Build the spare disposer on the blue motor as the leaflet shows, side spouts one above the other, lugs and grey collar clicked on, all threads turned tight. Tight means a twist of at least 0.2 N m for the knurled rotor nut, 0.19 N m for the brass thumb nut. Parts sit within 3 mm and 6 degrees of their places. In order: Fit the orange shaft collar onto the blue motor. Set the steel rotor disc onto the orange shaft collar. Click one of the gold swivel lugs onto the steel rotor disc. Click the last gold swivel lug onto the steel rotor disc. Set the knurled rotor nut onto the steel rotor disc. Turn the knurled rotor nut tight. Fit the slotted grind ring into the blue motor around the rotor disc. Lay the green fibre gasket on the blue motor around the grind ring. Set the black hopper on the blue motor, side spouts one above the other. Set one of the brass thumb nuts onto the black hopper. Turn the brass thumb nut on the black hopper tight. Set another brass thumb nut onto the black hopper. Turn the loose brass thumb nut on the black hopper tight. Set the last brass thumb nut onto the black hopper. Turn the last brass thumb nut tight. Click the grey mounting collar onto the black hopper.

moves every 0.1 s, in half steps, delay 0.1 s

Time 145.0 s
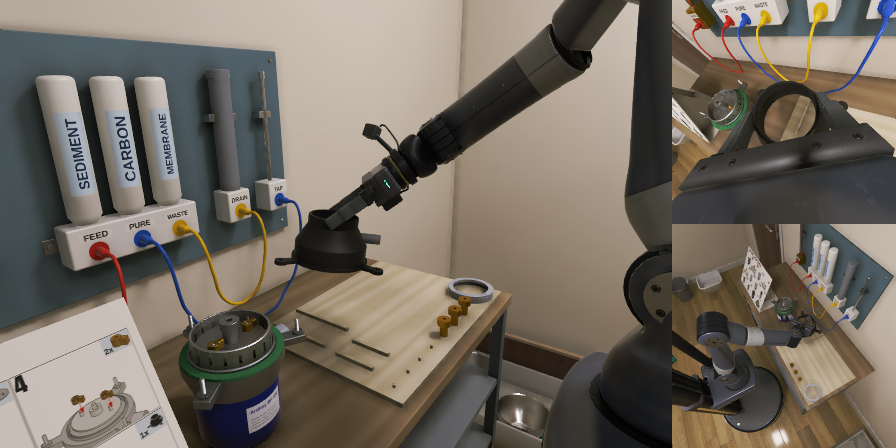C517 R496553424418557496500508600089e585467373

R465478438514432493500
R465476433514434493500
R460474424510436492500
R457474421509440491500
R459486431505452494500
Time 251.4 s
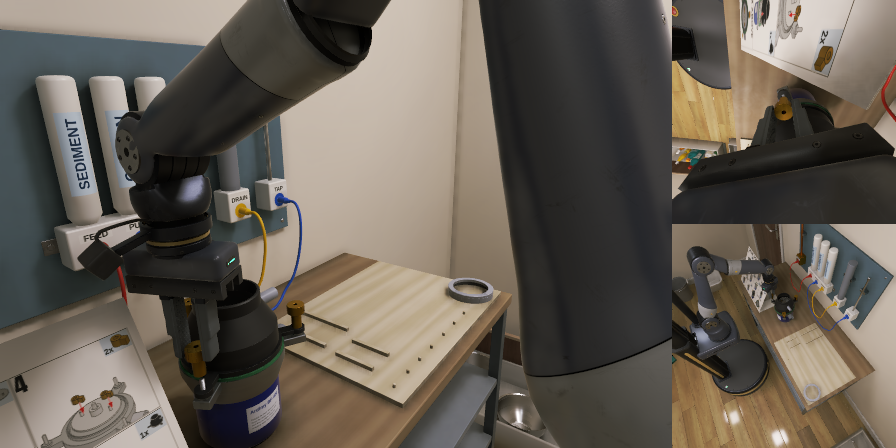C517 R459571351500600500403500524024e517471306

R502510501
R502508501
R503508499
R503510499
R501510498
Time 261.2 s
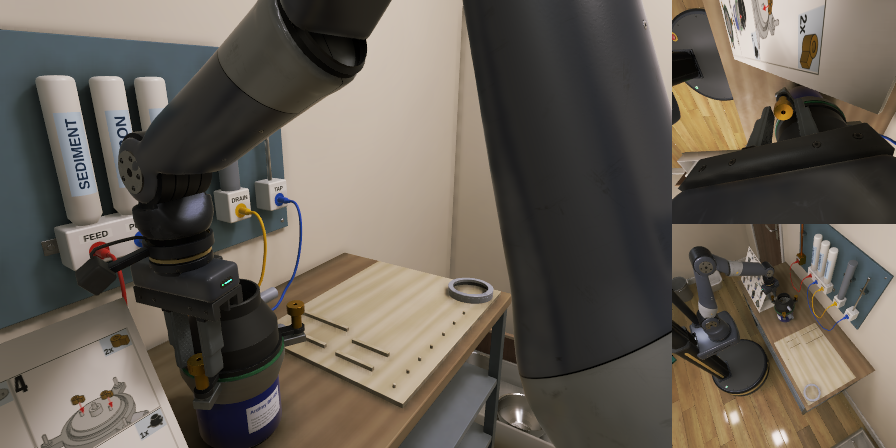C517 R459575351500600501404500529032e516471307

R502500501500496500500
hold
hold
R501498498500550500487
R501498498500600500500
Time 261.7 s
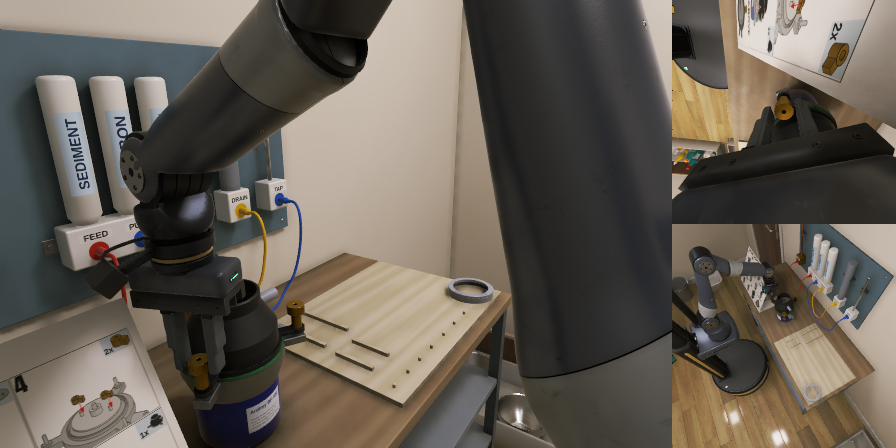C517 R459575351500600501404500529031e516471307

R502500501500616500500
R502500501501618503500
R502500501502618501500
R502500501500612500493
R502500501500586500504
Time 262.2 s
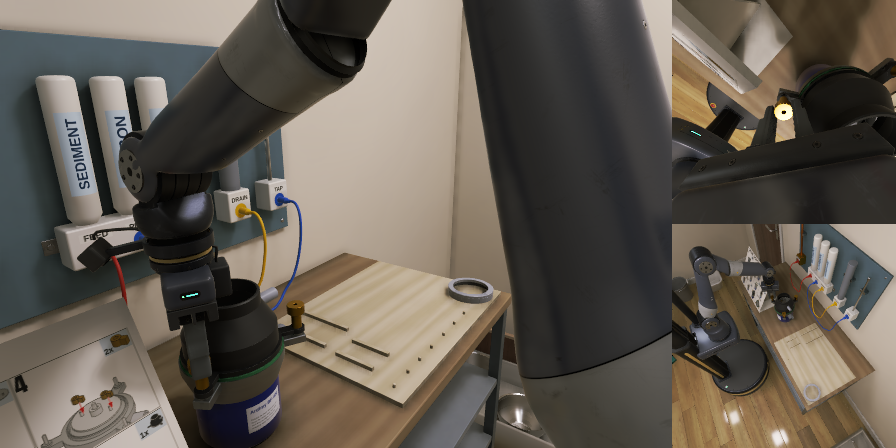C517 R459575351501600500481500598024e515471307

R502500501502554501500
R502500501502542501500
R502500501500540500500
R502500501500538500500
R502500501502534501500
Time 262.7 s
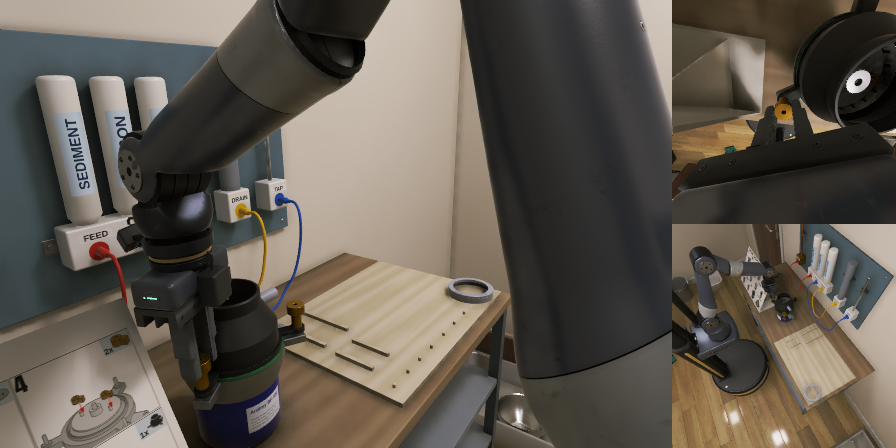C517 R459575351501600500532500595024e515472308

R502500501502522501500
hold
hold
R502500501500450500510
R501500503500402500508
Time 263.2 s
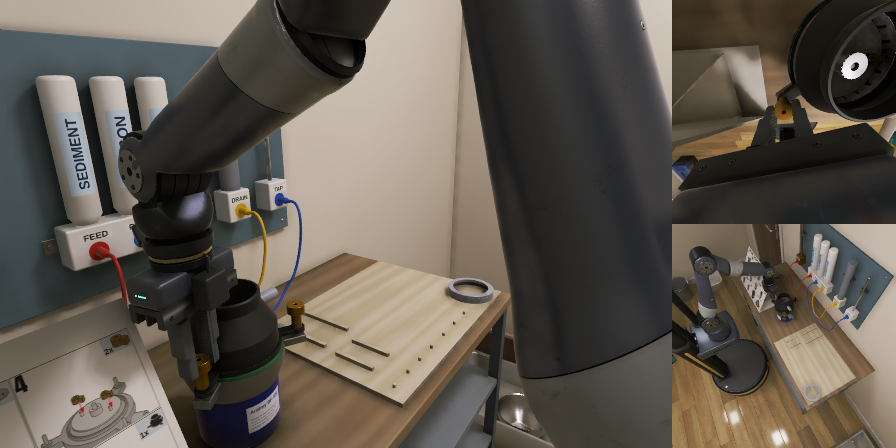C517 R459575351501600500539500592025e515471307

R502500501500384500500
R502498501500384500500
R502498501500382500500
R502500501500382500500
R501500498500384500500
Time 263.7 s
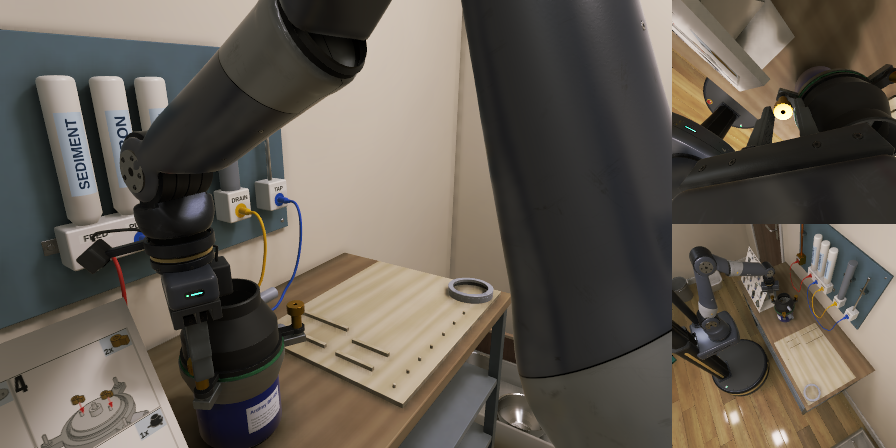C517 R459575351500600500436500577032e515471307

R501498498500390500500
R502498501500430500500
R502500501500476500500
hold
hold
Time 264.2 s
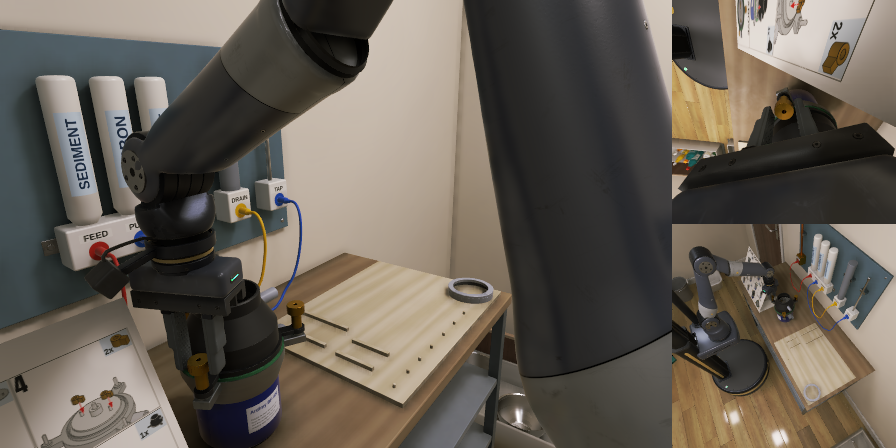C517 R459575351500600501403500524032e516471307

R503498499500550500487
R503498499500600500500
R502498501500616500500
R503500499500618500500
R503500499502616501500
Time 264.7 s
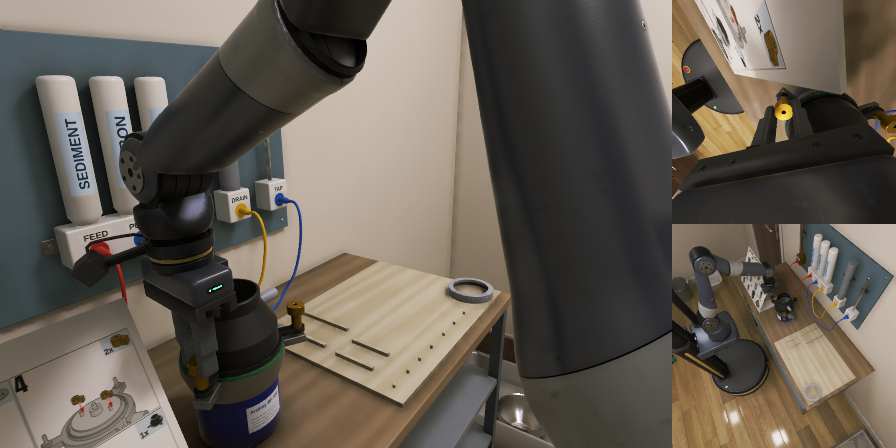C517 R459575351500600500441500581024e515471307

R502500501502618501494
R502498501500618500500
R502498501502612501500
R502498501502568501500
R502498501502522501500
